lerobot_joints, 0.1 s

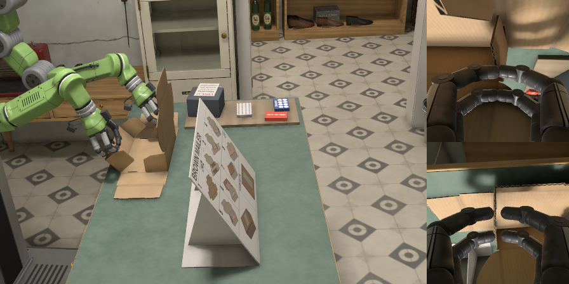R joints -10 -32 61 85 40 -113 -48, 485 -118 86, 36 11 -93, -10 99 7, 8, tips 19 -12 130, 18 12 130, -18 12 131, -18 -12 130. L joints -7 -18 46 79 28 -76 -67, 603 111 74, 66 -18 -73, 12 98 -13, 0, tips 19 6 130, 18 -5 127, -18 -5 129, -18 5 129. Torso joints 771. Base. Camera 1050 -1591 949, -15 86 -49, 99 13 -6
{"right_j1.pos": -9.5, "right_j2.pos": -31.8, "right_j3.pos": 61.0, "right_j4.pos": 85.3, "right_j5.pos": 39.7, "right_j6.pos": -113.0, "right_j7.pos": -47.8, "right_grip.pos": 6, "right_thumb_x.pos": 18.5, "right_thumb_y.pos": -12.0, "right_thumb_z.pos": 130.4, "right_index_x.pos": 18.4, "right_index_y.pos": 11.7, "right_index_z.pos": 130.3, "right_middle_x.pos": -18.4, "right_middle_y.pos": 11.6, "right_middle_z.pos": 130.9, "right_ring_x.pos": -18.4, "right_ring_y.pos": -12.0, "right_ring_z.pos": 130.3, "left_j1.pos": -6.6, "left_j2.pos": -18.2, "left_j3.pos": 45.6, "left_j4.pos": 79.3, "left_j5.pos": 27.6, "left_j6.pos": -75.6, "left_j7.pos": -66.8, "left_grip.pos": 0, "left_thumb_x.pos": 18.7, "left_thumb_y.pos": 5.8, "left_thumb_z.pos": 129.7, "left_index_x.pos": 18.4, "left_index_y.pos": -5.1, "left_index_z.pos": 127.5, "left_middle_x.pos": -18.4, "left_middle_y.pos": -5.2, "left_middle_z.pos": 128.9, "left_ring_x.pos": -18.4, "left_ring_y.pos": 5.2, "left_ring_z.pos": 128.5, "t1.pos": 771.3, "forward.pos": 0.0, "left.pos": 0.0, "turn_left.pos": 0.0}

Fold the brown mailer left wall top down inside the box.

{"right_j1.pos": -9.3, "right_j2.pos": -30.2, "right_j3.pos": 60.9, "right_j4.pos": 83.9, "right_j5.pos": 39.9, "right_j6.pos": -113.1, "right_j7.pos": -47.9, "right_grip.pos": 0, "right_thumb_x.pos": 18.5, "right_thumb_y.pos": -7.2, "right_thumb_z.pos": 130.3, "right_index_x.pos": 18.4, "right_index_y.pos": 7.4, "right_index_z.pos": 130.3, "right_middle_x.pos": -18.4, "right_middle_y.pos": 7.5, "right_middle_z.pos": 130.1, "right_ring_x.pos": -18.4, "right_ring_y.pos": -7.7, "right_ring_z.pos": 130.3, "left_j1.pos": -6.7, "left_j2.pos": -17.9, "left_j3.pos": 44.8, "left_j4.pos": 78.8, "left_j5.pos": 27.3, "left_j6.pos": -74.6, "left_j7.pos": -67.2, "left_grip.pos": 0, "left_thumb_x.pos": 18.6, "left_thumb_y.pos": -8.0, "left_thumb_z.pos": 120.1, "left_index_x.pos": 18.4, "left_index_y.pos": 13.8, "left_index_z.pos": 115.3, "left_middle_x.pos": -18.4, "left_middle_y.pos": 13.7, "left_middle_z.pos": 115.2, "left_ring_x.pos": -18.4, "left_ring_y.pos": -13.6, "left_ring_z.pos": 115.3, "t1.pos": 770.9, "forward.pos": 0.0, "left.pos": 0.0, "turn_left.pos": 0.0}
